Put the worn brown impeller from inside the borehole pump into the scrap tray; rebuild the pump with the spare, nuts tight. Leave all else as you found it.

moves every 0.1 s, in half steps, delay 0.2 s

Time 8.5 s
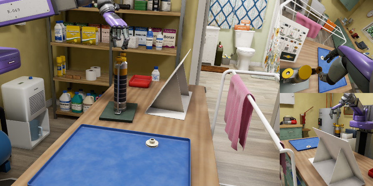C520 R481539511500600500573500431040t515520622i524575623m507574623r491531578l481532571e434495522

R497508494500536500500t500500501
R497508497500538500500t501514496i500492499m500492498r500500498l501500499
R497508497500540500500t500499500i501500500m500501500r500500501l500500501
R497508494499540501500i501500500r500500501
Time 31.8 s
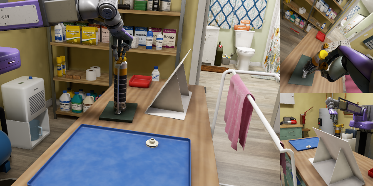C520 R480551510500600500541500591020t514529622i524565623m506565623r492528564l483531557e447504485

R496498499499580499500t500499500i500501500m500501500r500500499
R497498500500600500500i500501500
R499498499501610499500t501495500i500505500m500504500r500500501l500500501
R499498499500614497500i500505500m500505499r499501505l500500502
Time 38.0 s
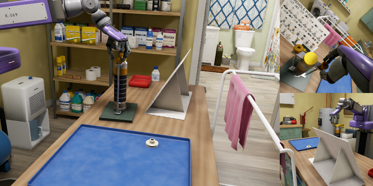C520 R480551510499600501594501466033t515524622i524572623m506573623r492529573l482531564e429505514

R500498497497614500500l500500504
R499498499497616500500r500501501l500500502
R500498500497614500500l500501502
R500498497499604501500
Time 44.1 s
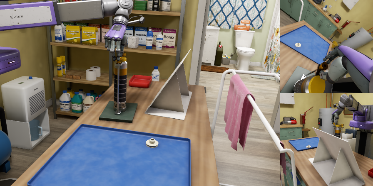C520 R480551510500600500472500404033t515523622i524572623m506572623r491532579l482532570e460504531

Rt500505500i499494500m500494500
Rt500508500
Rt500504500i500494500m500495500
Rt500499500i500494500m500495500
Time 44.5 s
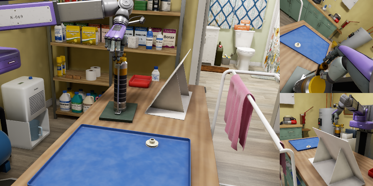C520 R480551510500600500472500404027t515526622i523568623m506568623r491532579l482532570e460504531

Rt500503499i500497499m500498499
Rt501509497i499496499m500497498r501499496l501500498
R499498499t502515496i499495499m500496498l502499496
R499498499500494500500i499494498r500499496
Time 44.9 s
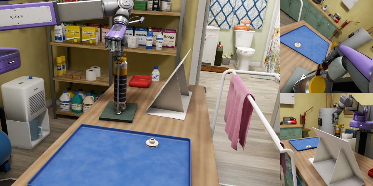C520 R480551510500600500472500404022t515527622i524564623m506564623r491532579l482532570e460504531

R500498497500468500500t501511497r500499496l501499496
R498498496500434500500t501510497i499494499r500499496l501499496
R497498497500408500500r500499496l501499496
R497498497501394499500t501511497r500499496l501500496
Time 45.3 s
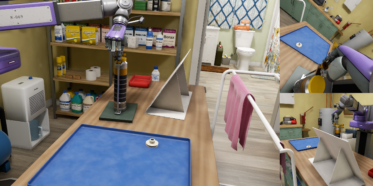C520 R480551510500600500486500401020t515530622i523565623m506564622r492530574l483531565e454504531

R499498499501388499500t501512496i499493498m499495498r500499496l501500497
R499498499501386499500t501514496i499492498m499494498r500499496l501500497
R499498499501386499500t501515495r500499496l500500498
R497498497501386499500r500499496l500500498
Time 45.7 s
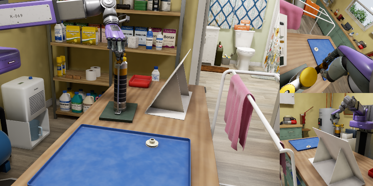C520 R480551510499600500557501418019t515530622i523565623m506564622r492529570l484530560e435505522

R497498497501386499500r500500496
R499498499503386497500
R499498499503388497500t500513496i499491498r500500497l500501499
R497498497504388498500
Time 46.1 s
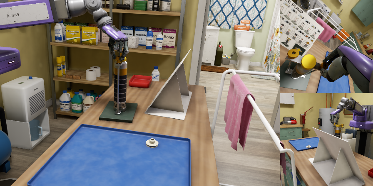C520 R480551510498600499599502484019t516530621i523565623m505564622r492528566l483530557e428505506

R499498499503386500500
R499498499503386500500
R499498499503396500500
R499498499504412501500
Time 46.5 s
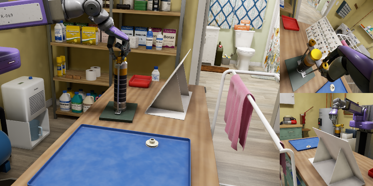C520 R480551510500600499580501559019t515530622i524565623m505564623r492528564l483531556e437504491

R499498499504446501500
R497498500501478501500
hold
Rt500509498i499494499m501496499r500501498
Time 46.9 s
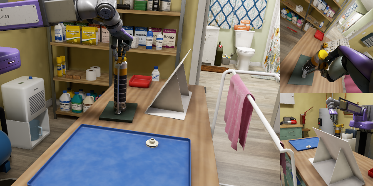C520 R480551510501600500541500591019t515530622i524565623m505564622r492528564l483531556e447504485

R497498497501500501500t500510497
Rt500509497
Rt501511496i499493498m500495498
R497498500t501510497
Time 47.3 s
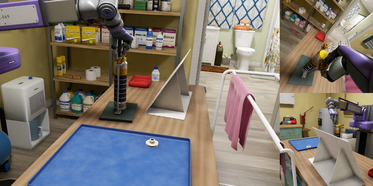C520 R480551510500600500541500591020t514530622i524565623m506564623r492529564l483531556e447504485

R497498500500502500500t500504499i500497499m500498499r500500499
R496498499500506500500t500500501i500501500m500501500r500500501
R496498499500530500500t500499500r500500501
R496498499500560500500i500501500m500501500r500500499
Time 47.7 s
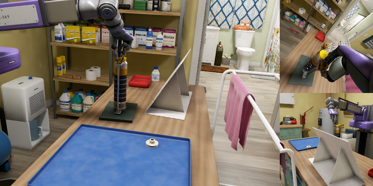C520 R480551510500600500542500591020t514529622i524565623m506564623r492529564l483531556e447504485

R496498499500588500500t500499499i500501500m500501500r500500499
R499498499499604499500t500498500i500503500m500502500
R499498499499612499500t501495500i500506500m500506500r500500503l500500502
R499498499499614499500t501496500r499501505l499500505
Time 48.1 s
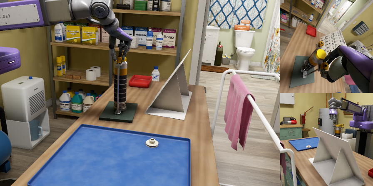C520 R480551510499600500571501570024t514528622i524566623m506567623r493529564l483531556e438505489

R499498499500614497500i500503500m500503500r499501506l499500510
R499498499497614497500l500500506
R500496500497614497500r500500506l500501508
R500496500497614497500r500500505
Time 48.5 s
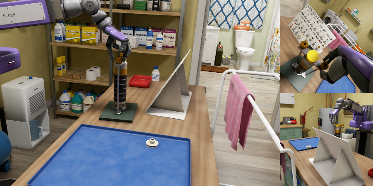C520 R480552510499600501599502489033t515524622i524572623m506572623r492530570l482531563e428505508

R500498500497614500500r500500505l500501506
R500498497497614500500r499501503l500501502
R500498497497616500500l500501502
R499498499499614501500
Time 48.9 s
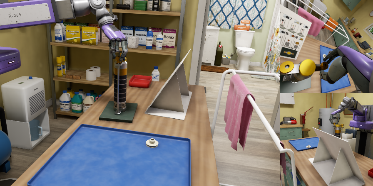C520 R480551510500600501562501421033t515524622i524572623m506572623r492530577l482532569e438505525

R500498500499604501500
R501496499499592501500
R500498497499560501500l501500501
R498498496500528503500
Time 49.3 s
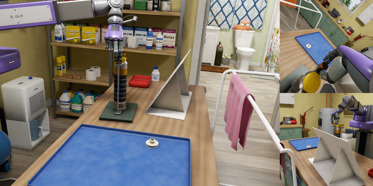C520 R480551510501600500490501400033t515524622i524572623m506572623r491531578l481532570e456504531

R497498497
hold
hold
Rt500502500i500498500m500497500
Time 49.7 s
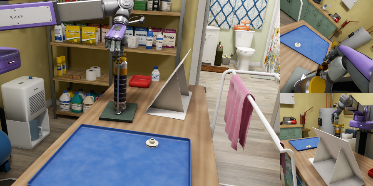C520 R480551510500600500471500404033t515524622i524572623m506572623r491531578l482532570e460504531

Rt500505500i500494500m500493500
Rt500509500i500491500m500494500
Rt500504500i500495500m500494500
Rt500498500i500495500m500495500
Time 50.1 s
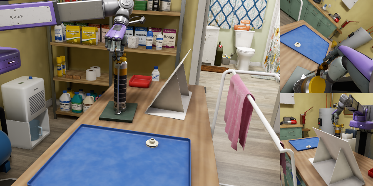C520 R480551510500600500471500404024t515527622i524567623m506566623r491531578l482532570e460504531

Rt500504499i499497499m500498499
Rt501510497i499495499m500496498r500499497l501500497
Rt501513497r501499496l502499496
R499498499500486500500i499494499m500495499r501499496
R499498499500456500500m500495498r500499496l502500496
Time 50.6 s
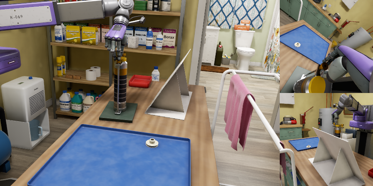C520 R480551510500600500471500404021t515528622i524564623m506564623r491531577l482532569e460504531

R497498497500426500500r500499496l501499496
R497500497501404499500r500499496
R499498499501392499500t501513496i499493499m500494498r500499496l501499496
R499498499500386497500t501514496r500499496l501500496
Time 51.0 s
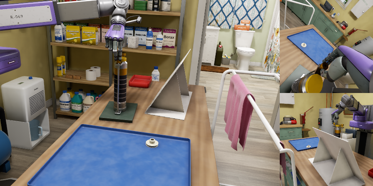C520 R480551510499600500507500400020t515529622i524564623m506564623r492529573l483531564e448504530

R497498500500384497500t501516495i499492498m499493498r500499496
R496498499500386497500r500499496l500500498
R497500497501386499500r500500496l500500498
R497500497501386499500t501514495i498491498m500492497
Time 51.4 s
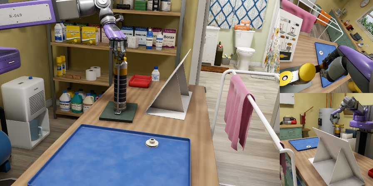C520 R480551510499600500576501435019t515530622i524564623m506564623r492528568l484530559e431505518

R497498497503386497500
R499498499504386498500r500500497
R499498499503386500500
R499498499503386500500
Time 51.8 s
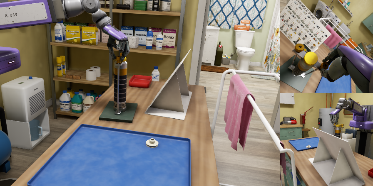C520 R480551510499600499600501510019t515531622i524565623m506564623r492528566l483530557e429505500

R499498499503390500500
R499498499503400500500
R499498499503420500500
R497498497504456501500
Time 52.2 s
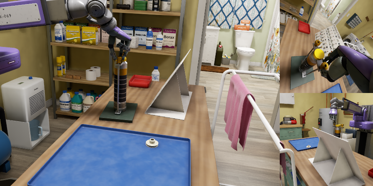C520 R480551510500600499564501577019t514530622i524564623m506564623r492528565l483530557e442504488

hold
Rt501512496i499492498m500493497r500501498l500501500
Rt501509497i499493499m500495498
Ri499494499
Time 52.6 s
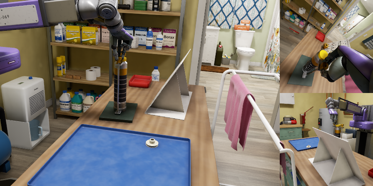C520 R480551510500600500541500591019t515530622i524564623m506564623r492528565l483530557e447504485

R496498499500502500500t500504499i500497499m500498499r499500500l500500501
R497498500500506500500t500500501i499500500m500499500r500499501l500499500
R497500500500530500500t500499500i500501500m500501500
R496500499499560501500
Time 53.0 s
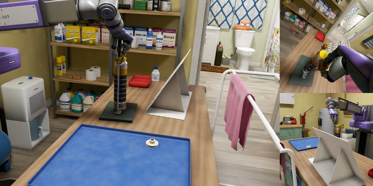C520 R480551510500600501541500591020t514529622i524564623m506564623r492529564l483531556e447504485

R496498499500588500500t500500499i500501500m500501500
R499498499499604499500t500498500i500502500m500502500
R499498499499612499500t501494500i500507500m500506500r500500502l500500502
R499498499499614499500t501495500i500506499m500506499r499501505l500501509
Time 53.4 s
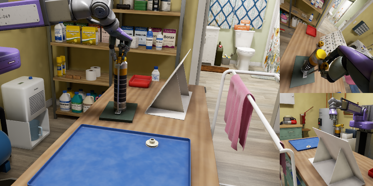C520 R480551510499600500578501563024t514528622i524566623m506567623r492528565l483530556e435505492

R499496499497614497500t501497500i500503499m500504499r499501506l500501507
R499496499497614497500r499503507l500501509
R500496500497614497500r500502506l500501506
R500498500499614499500r500502505l500501506
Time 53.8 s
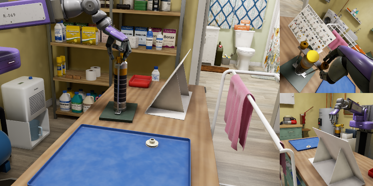C520 R480551510498600501599502489034t515523622i524572622m506572623r492529571l482531563e428505509

R500498500499614499500r500501503
R499498499497614500500r500501502
R500498497496614502500l500501502
R501498499497614503500
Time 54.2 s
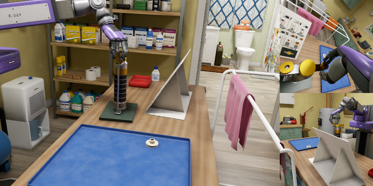C520 R480551510500600502562501421034t515523622i524571622m506572622r492531577l482532569e437505524

R501498499499606501500
R499496499499592501500
R497498497499560501500
R499498499499526501500
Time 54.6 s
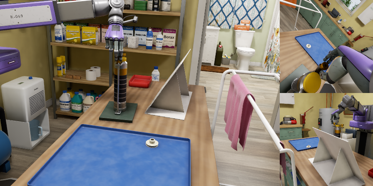C520 R480551510501600501498501400034t515523622i524571622m506572622r492532578l482532570e452504531

hold
R499498499
hold
Rt500502500i500501500m501498500
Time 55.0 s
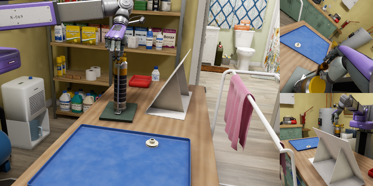C520 R480551510500600500472500404034t515523622i524571622m506572622r492532578l482532570e460504531

Rt500506500i500497500m501495500
Rt500509500i500494500m500492500
Rt500506500i500492500m500491500
Rt500499500i500492500m500496500
Ri500499501m500501500
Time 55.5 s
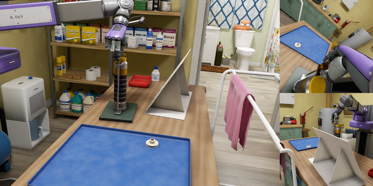C520 R480551510500600500472500404024t515528622i524567622m506566622r492532578l482532570e460504531

Rt500506498i499502500m500498499
Rt501513496i499501499m500496498r500499496l501499497
Rt501511498i499499499
Rt501509498i500498499m499495498r500499496l502499496
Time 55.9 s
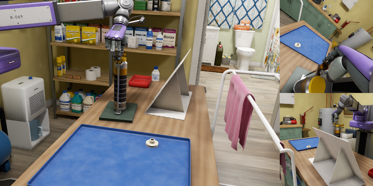C520 R480551510500600500472500404023t515528622i524566623m507565623r492532578l482532570e460504531

R498498496500488500500t501509498i500497499m499494498r500499496l502500496
R498498496501458501500t501510497r500499496l502500496
R497498497501426501500t501512496i500497499m500493498r500499496l501499496
R497498497501404499500t501513496i499497499r500499496l500499496
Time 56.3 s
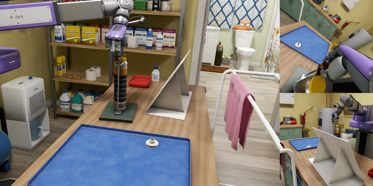C520 R480551510500600500478500402021t515529622i523566622m506564622r492530573l483531565e457504531

R497498497500392497500t500514496i499496500r500499496l500499496
R497498497500386497500i499496499r500499496
R497498497501384499500r500499496l501500498
R497498497501386499500t498513496r500500496l500501498
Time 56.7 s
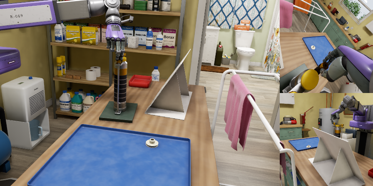C520 R480551510499600500545501411020t517530622i523566623m506564622r492529569l483530560e438504525

R499498499501386499500
R499498499503386497500
R499498499503386497500i499495499m500492497r499500497
R498498496503386497500
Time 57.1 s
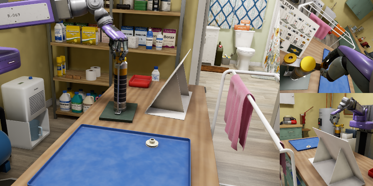C520 R480551510498600499595502470019t516531622i523566622m506564623r492529565l483531557e428505509

R500498497503386497500
R500498497504386498500
R499498499503388500500
R499498499503398500500
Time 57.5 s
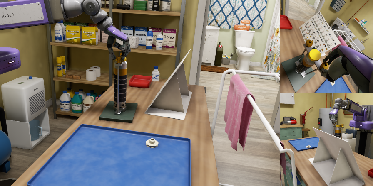C520 R480551510499600499592501538020t515531622i523566622m506565623r492529564l483531557e431505496

R499498499503420500500
R499496499503456503500
R499494499
R497494500501498501500
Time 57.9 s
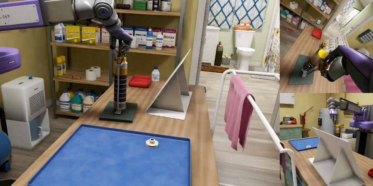C520 R480551510501600499543500590020t515531622i523566622m506565623r492529564l483531556e447504485

R497494500
hold
hold
hold
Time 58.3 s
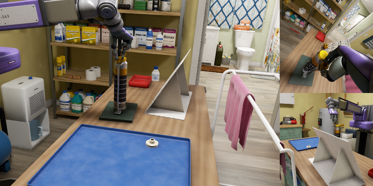C520 R480551510500600500541500591020t515531622i523566622m506565623r492529564l483531556e447504485

R499490499500506500500t498513495i500495499
R499484499500512500500
R499478499500516500500
R497470497500518500500
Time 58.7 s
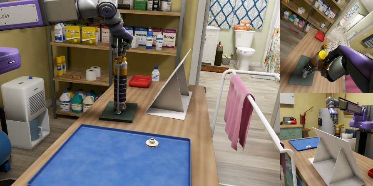C520 R480549510500600500544500590020t514531621i524566622m506565623r492529564l483531556e446503486

R498450490500516500500
R501434479500514500500t501512496i499496500m500490496
R509454456501522499500
R514488436501532499500
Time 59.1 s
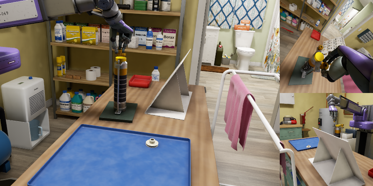C520 R480540508499600500554500584020t513531621i524566622m506565623r492529564l483531556e444495485

R517512425500538500500
R515522426500540500500
R513532432499540499500
R511542439499540499500
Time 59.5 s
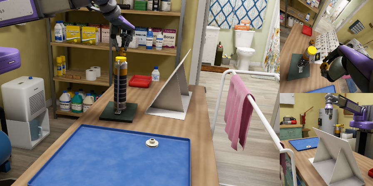C520 R484541495500600501573500568020t514530621i524566623m506565623r492529564l483531556e442496477

R510552449497540500500
R509560453497540500500
R508566457499540499500
R506568462499540499500
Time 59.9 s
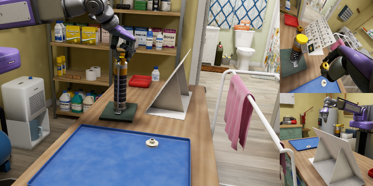C520 R486551484499600500589500545020t514530621i524566623m506565623r492529564l483531556e439504473

R506568462499540499500
R508568463499540499500
R506568462500540500500
R505568463500540500500
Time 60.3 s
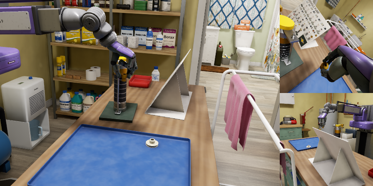C520 R488565476500600501598500518020t514530621i524566623m506565623r492529564l483531556e437516472

R506568462497540500500
R508570463497540500500
R508570463499540499500
R508570463499538499500
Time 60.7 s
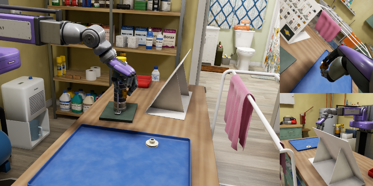C520 R490579468499600501599501490020t514530621i524566623m506565623r492529564l483531556e438527472

R506578465497536500500t501513496
R505588469497534500500
R504592479499524499500
R501588487500514500500
